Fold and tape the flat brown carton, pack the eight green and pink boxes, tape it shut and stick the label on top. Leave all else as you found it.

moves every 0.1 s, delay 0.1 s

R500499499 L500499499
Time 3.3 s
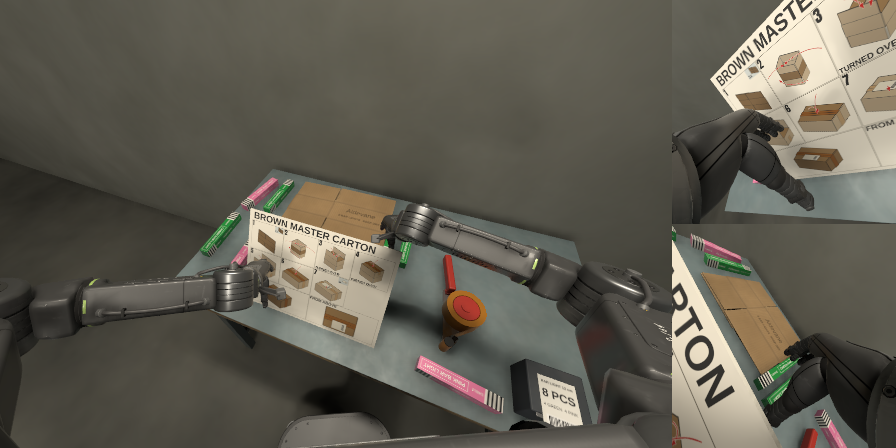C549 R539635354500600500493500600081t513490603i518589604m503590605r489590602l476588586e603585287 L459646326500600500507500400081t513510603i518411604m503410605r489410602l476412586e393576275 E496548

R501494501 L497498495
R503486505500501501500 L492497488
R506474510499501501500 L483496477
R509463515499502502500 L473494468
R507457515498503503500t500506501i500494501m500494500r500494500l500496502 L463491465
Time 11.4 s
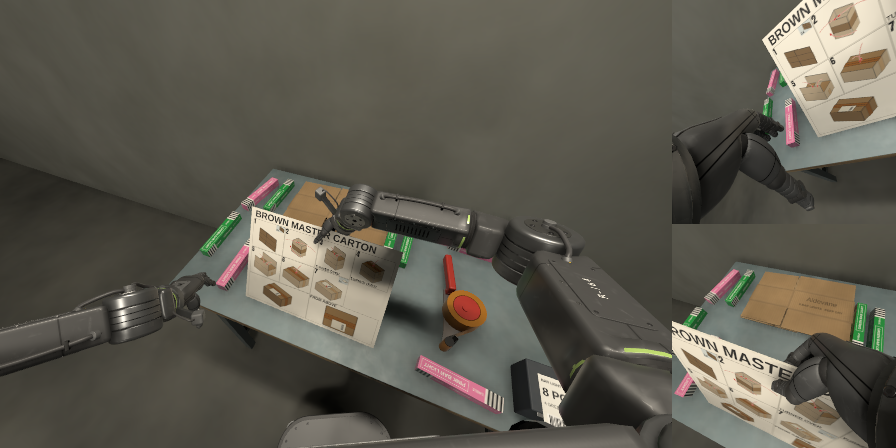C549 R492628350434573480531550581000t513531603i518541605m505541603r490541602l476541592e581579305 L427638311500600500507500400081t513510603i518411604m503410605r489410602l476412586e376561244 E496548

hold
Rr500495497
hold
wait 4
Rm498491495l502498499
hold
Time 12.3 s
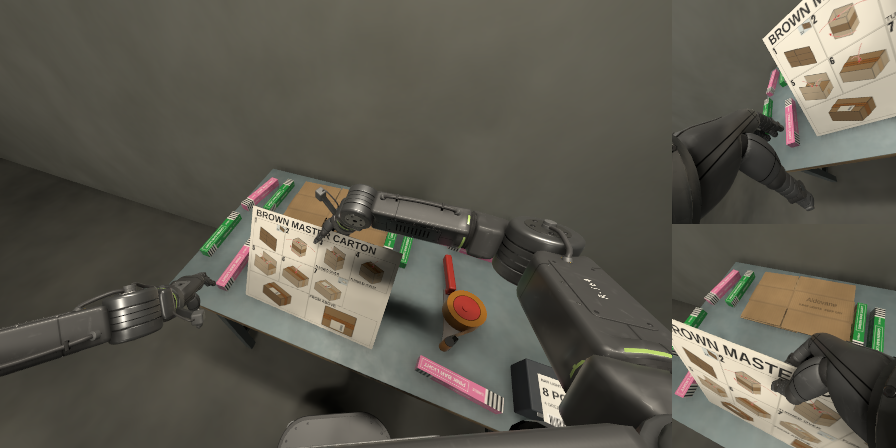C549 R491628350434573480531550581000t513531604i518540605m506541603r489541602l477540591e581579305 L427638311500600500507500400081t513510603i518411604m503410605r489410602l476412586e376561244 E496548

hold
Rm501493496l501499500
hold
hold
R501493499
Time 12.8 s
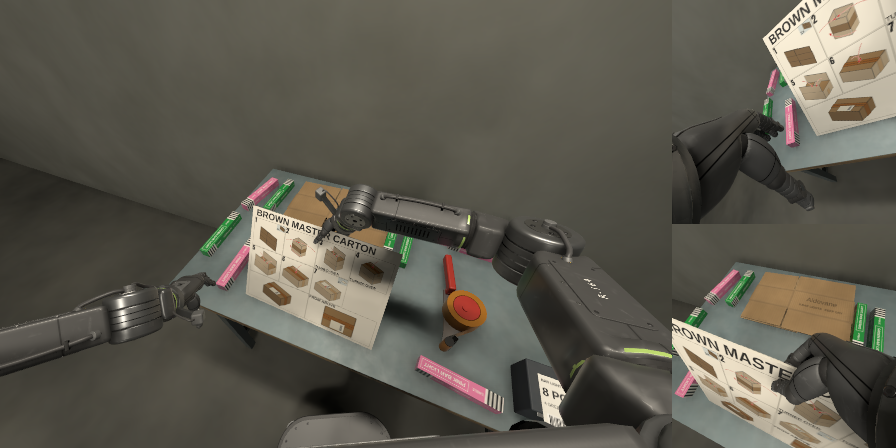C549 R491628350434573480531550581000t513531604i518540605m505541603r489540602l477540592e581579305 L427638311500600500507500400081t513510603i518411604m503410605r489410602l476412586e376561244 E496548

R501485499
R501477499m499492495r502494497l501498499
R501472499
R501465499e502482505
R501458499t505535479m499491495r500496498e502478506
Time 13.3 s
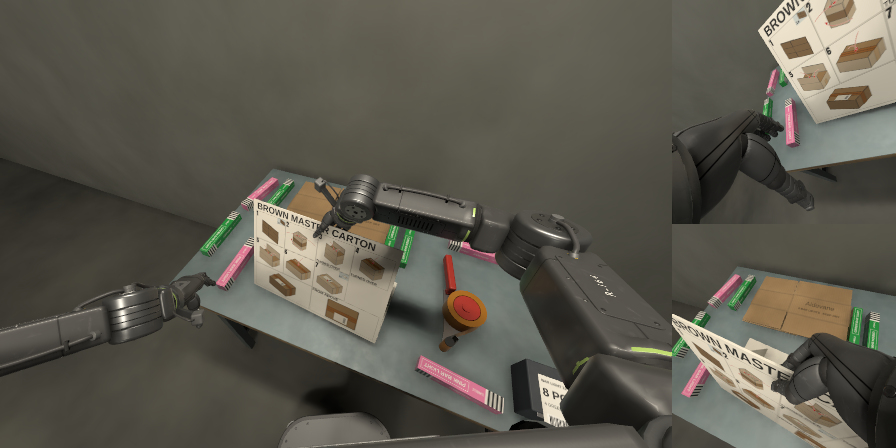C549 R492621350434573480531550581000t513531604i518541605m506541603r490540602l477539591e582576305 L427638311500600500507500400081t513510603i518411604m503410605r489410602l476412586e376561243 E496548

R501456499e502477506
R501456499l499500500e501473507
R501461499m501494497r501495498l500500501e500471507
R501468499e501474505
R502480498e499486503
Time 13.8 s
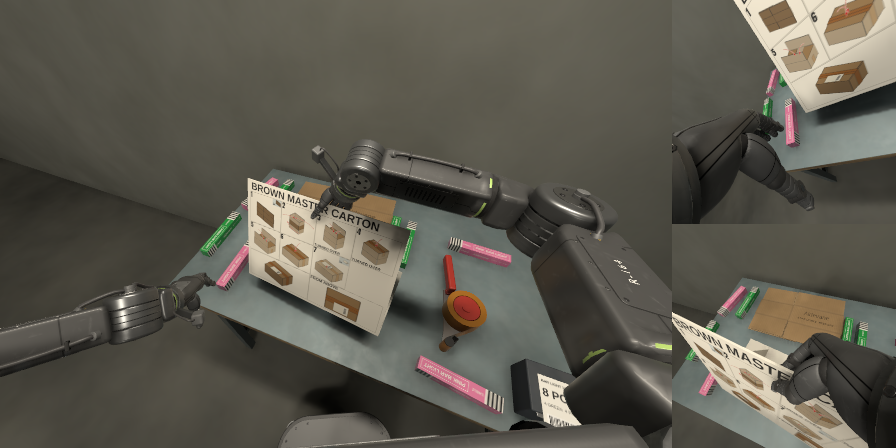C549 R491603350434573480531550581000t513531604i518541605m503541603r489540602l477539592e583566308 L427638311500600500507500400081t513510603i518411604m503410605r489410602l476412586e376561244 E496548

Rm501493496l501499499e500494501
R502496499
Rm500492495r502494497l500500499
Rm498490494
E498500
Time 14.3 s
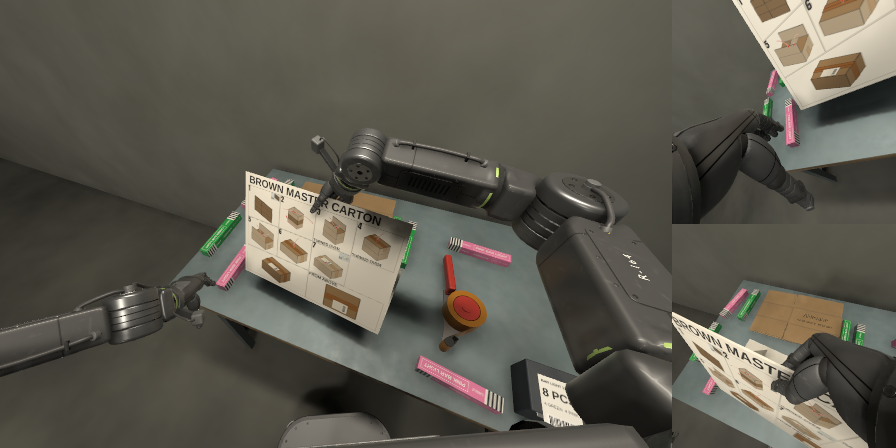C549 R492600350434573480531550581000t513531604i518541605m504541603r490540602l477538591e583562308 L427638311500600500507500400081t513510603i518411604m503410605r489410602l476412586e376561244 E496548

Rm501493496r500496498 E481500
E452499
Rm499491495 E422499
Rm498490493r501495497 E406498
E411498
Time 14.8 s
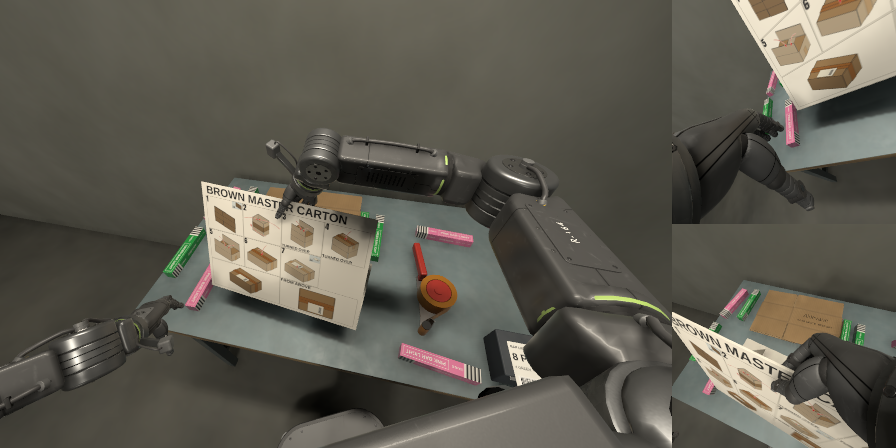C548 R466600345440573466513550586000t513531604i518540605m505541604r489540602l477539591e564562324 L411638293500600500528500404081t513510603i518411604m503410605r489410602l476412586e376561216 E484548

Rm499491495r501494497 E436499
Rm500493496r501495498
hold
Rm499491495r502494497
hold
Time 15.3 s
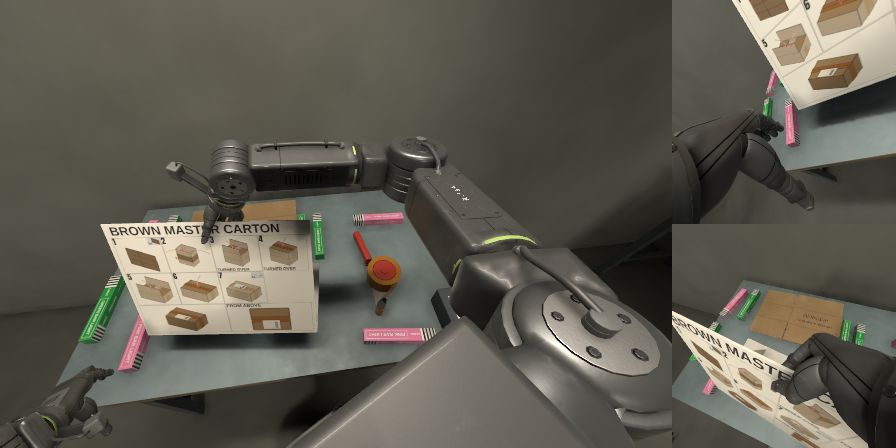C548 R436600330451573451489550586000t513531604i518540605m505541603r489540602l477539591e536562337 L398638265500600500553500415081t513510603i518411604m503410605r489410602l476412586e384561181 E468548

hold
Rt505535480m500493496
hold
R505499501499501500500m501495497
R509499503499502500500
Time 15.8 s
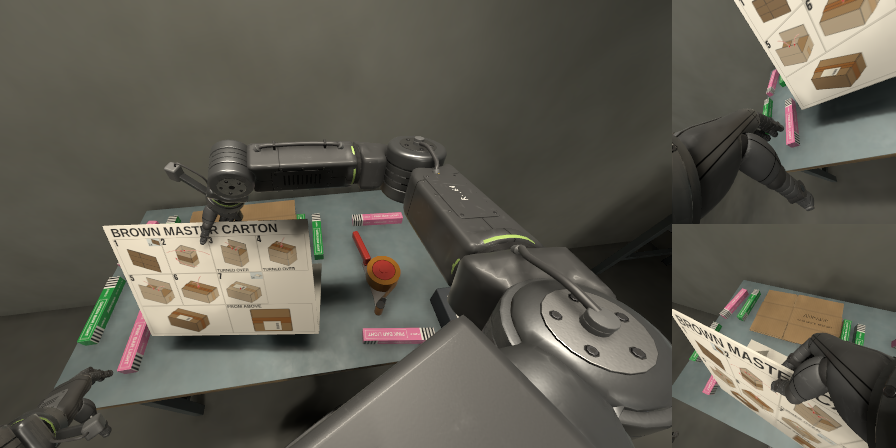C548 R436600330452573451489550586000t513531604i518541605m502540603r490539602l477539591e536562337 L398638265500600500553500415081t513510603i518411604m503410605r489410602l476412586e384561181 E468548

R514499505500503500500
R518498507500504500500
R523498509500505500500
R527499511499506500500
R532499513499507500500
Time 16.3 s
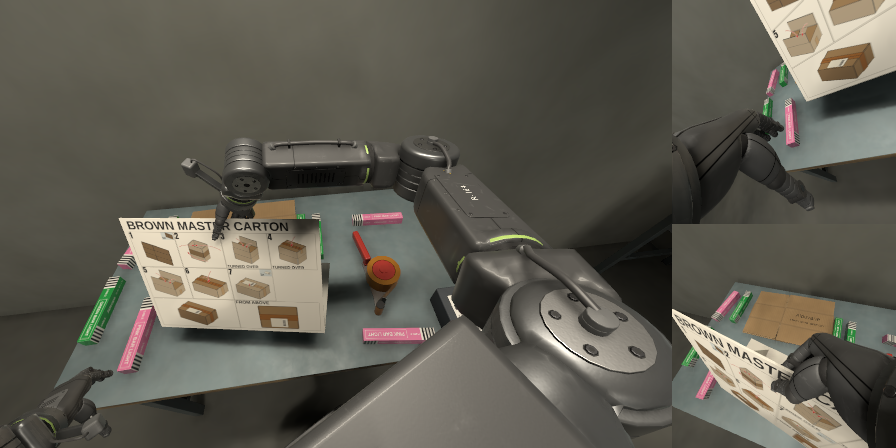C548 R442600333449573454494550586000t513531604i518541605m502540603r490539602l477539591e541562337 L398638265500600500553500415081t513510603i518411604m503410605r489410602l476412586e384561181 E468548

R536499515500508500500
R541499518500509500500
R545499520500510499500e540495496
R550499522499511499500e546495493
R554499523499512499500e548494490
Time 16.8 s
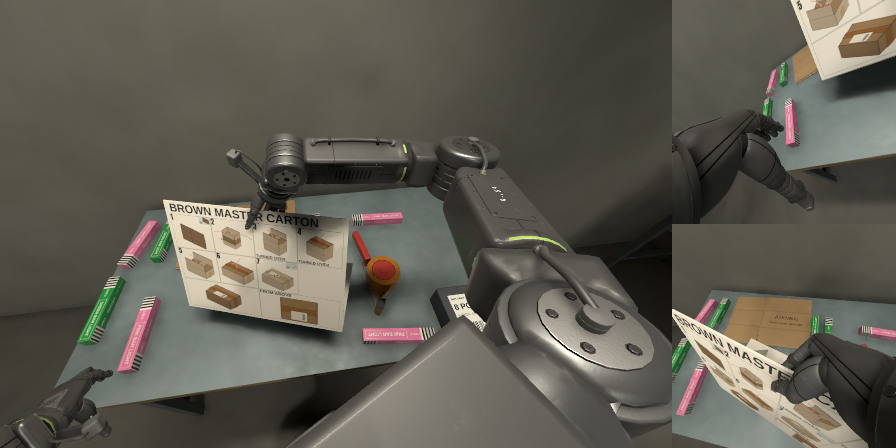C548 R459600341443573461505550586000t513531604i518541605m502540603r490539602l477539591e557562337 L397638265500600500553500415081t513510603i518411604m503410605r489410602l476412586e384561181 E468548

R558499524500513500500e551494486
R559499525500513500500t504534480m502494497r501495497e550494483
R560499526500513500500e549493480
R560499526500514499500e546493478
R560498525500514499500m501492495r502494497e544490476
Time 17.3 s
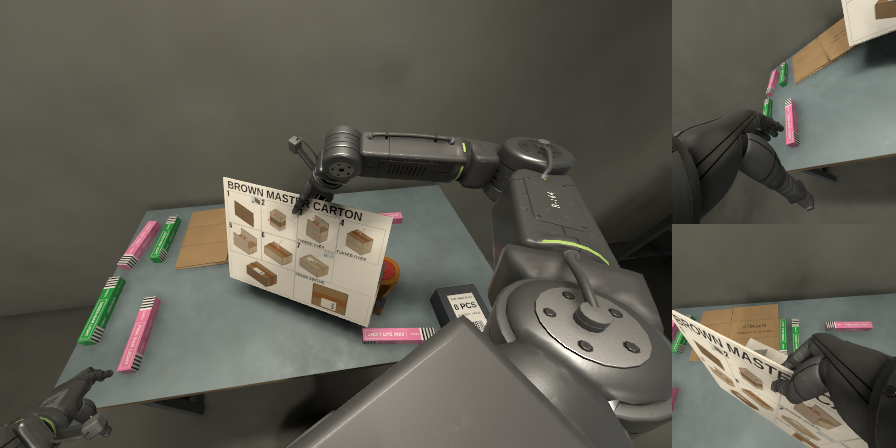C548 R483600353436572473522550584000t513531604i518541605m503541604r489540602l477539591e579559330 L397638265500600500553500415081t513510603i518411604m503410605r489410602l476412586e384561181 E468548

R560498525499514499500
R560499524499514500500
R560499524500514500500
R560499524500514500500
R560499524500514500500
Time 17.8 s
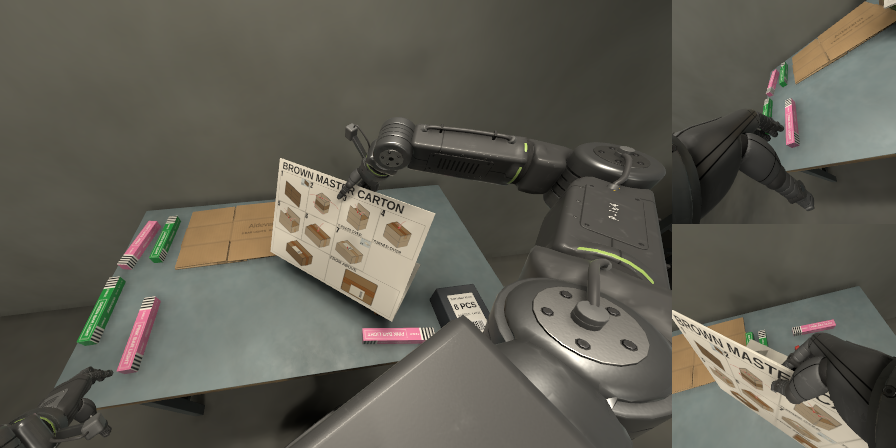C548 R510600365432572487539550577000t513531604i518541605m503540603r490539602l477539591e596555319 L397638265500600500553500415081t513510603i518411604m503410605r489410602l476412586e384561181 E468548

R560499524500514499500
R560499524500514499500
R560498524500514499500
R559498524500514500500
R559498523500514500500
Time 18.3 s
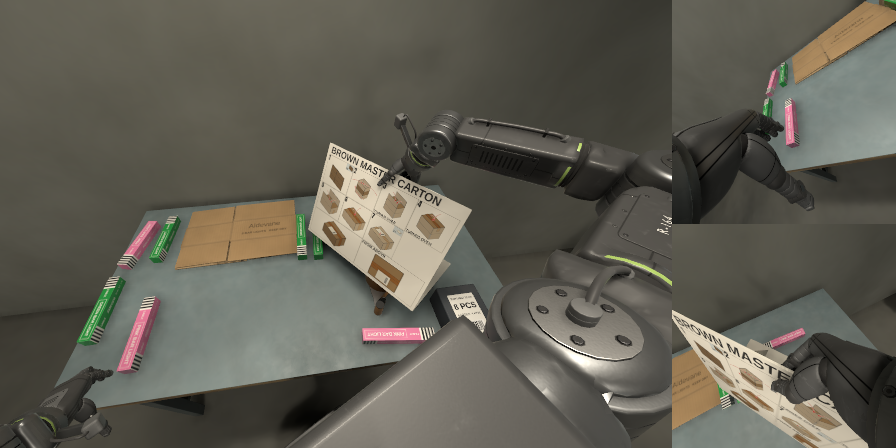C548 R533600376431573500554550568000t513531604i518541605m503540603r490539602l477539591e607551308 L397638265500600500553500415081t513510603i518411604m503410605r489410602l476412586e384561181 E468548

R559499523500515500500
R560499523500515500500
R560499523500515500500
R559498523500515500500
R559498523500515499500
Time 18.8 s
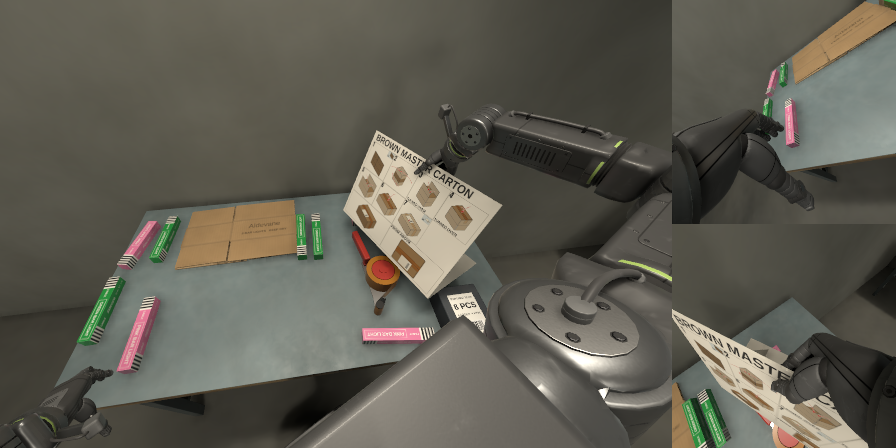C548 R562600388433572517568551553000t513531604i518541605m503540603r490539602l477539591e611549302 L397638265500600500553500415081t513510603i518411604m503410605r489410602l476412586e384561181 E468548

R559498522500514499500
R558499522500514499500
R555500520500514500500
R550503519500513500500
R545505517501512500500
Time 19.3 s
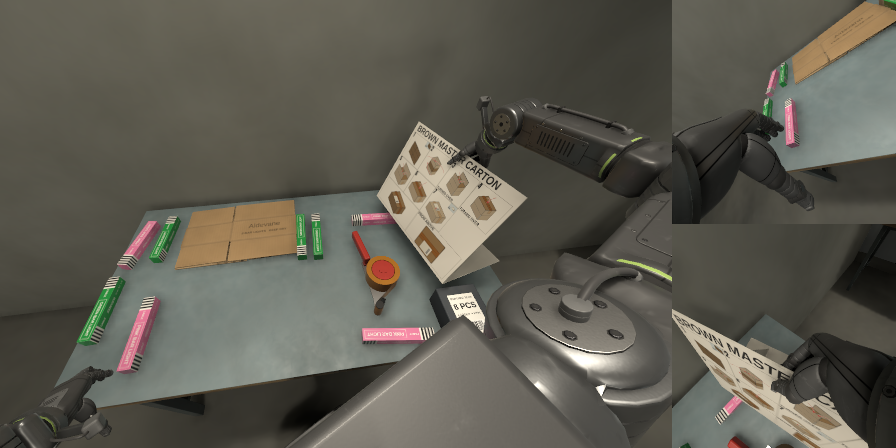C548 R588600399438573530578551537000t513531604i518541605m503540603r490539602l477539591e610549302 L397638265500600500553500415081t513510603i518411604m503410605r489410602l476412586e384561181 E468548

R540507516501511499500t503534480i497478487r501495497
R535507514500510499500
R531507512500508500500
R526505509500507500500
R521503507500506500500
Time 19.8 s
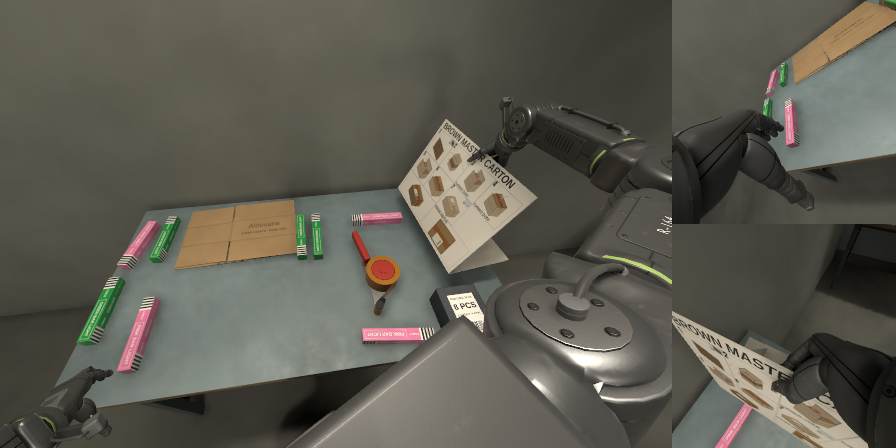C548 R605604407444573539583550525000t513531604i518540605m503540603r490540602l477539591e607551307 L397638265500600500553500415081t513510603i518411604m503410605r489410602l476412586e383561181 E468548

R517501506500505500500
R513500504500504500500
R509499502
hold
hold
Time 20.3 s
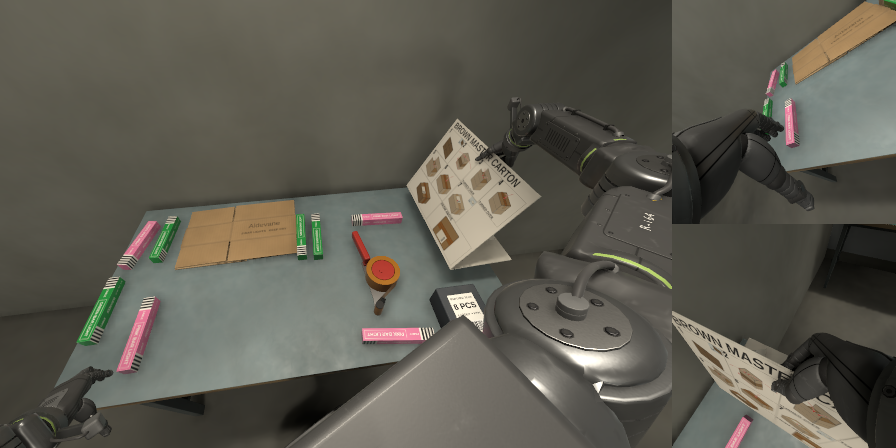C548 R612605409446573542584550520000t513531604i518540605m503540603r490540602l477539591e604553310 L397638265500600500553500415081t513510603i518411604m503410605r489410602l476412586e383561181 E468548

hold
hold
hold
hold
R498497498
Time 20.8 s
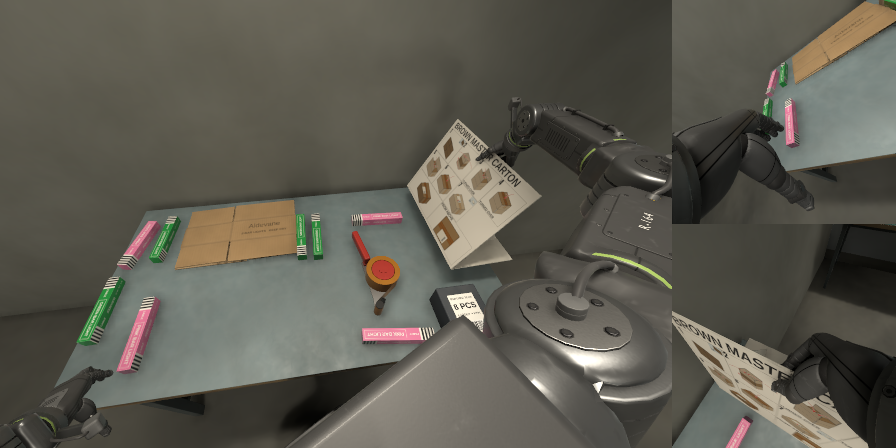C548 R612605410446573543584550520000t513531604i518540605m503540603r490540602l477539591e604553311 L397638265500600500553500415081t513510603i518411604m503410605r489410602l476412586e383561181 E468548

R498497497
hold
hold
hold
hold
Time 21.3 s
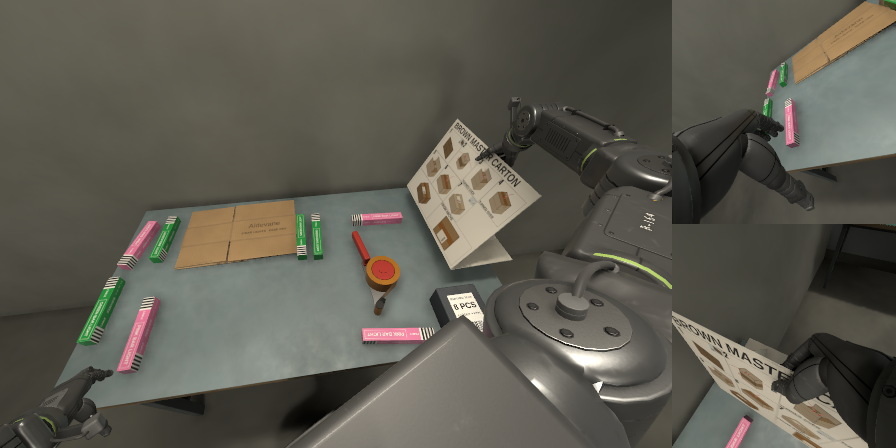C548 R611605409446573543584550520000t513531604i518540605m503540603r490540602l477539591e604553310 L397638265500600500553500415081t513510603i518411604m503410605r489410602l476412586e383561181 E468548

R497507498
R495516497
R493527497
R492532496
R492532496
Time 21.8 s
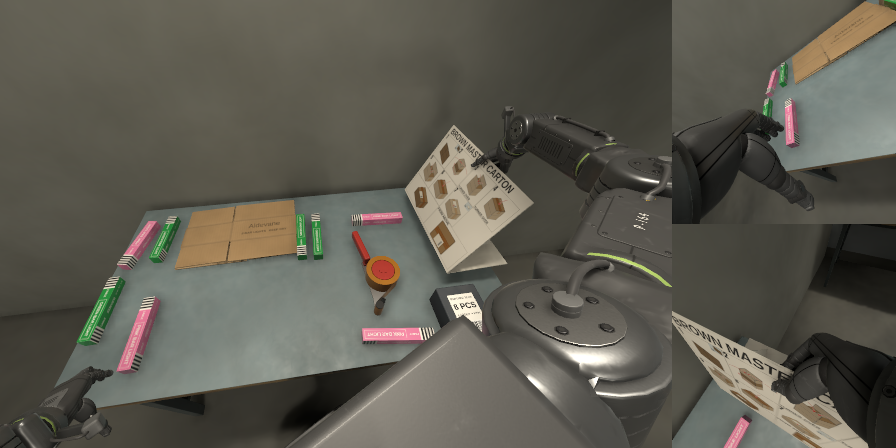C548 R610612409446573543584550520000t513531604i518540605m503540603r490540602l477539591e604554311 L397638265500600500553500415081t513510603i518411604m503410605r489410602l476412586e384561181 E468548

R493529496
R496523497
R500518497
R504513499
R508510500
